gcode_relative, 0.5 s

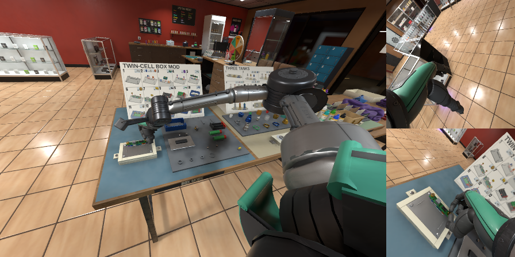R 535 -195 36, 6 1 -100, 100 -4 6, 0, tips 16 36 106, 20 55 108, 7 45 72, -9 41 65, -21 40 59. L 477 359 298, 0 0 -100, -85 -53 0, 96, tips 15 12 123, 21 -106 124, 4 -106 125, -13 -107 122, -28 -104 102. Base. Head -40 30. Camera 130 -59 400, 59 -56 -59, -64 -76 9

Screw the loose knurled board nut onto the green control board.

T1 G91 G1 X0.0 Y0.0 Z0.0 A0.0 B0.0 C0.0 S3.4
T1 M100 (thumb) -2.6 -7.5 2.3
T1 M100 (index) 0.6 9.5 1.9
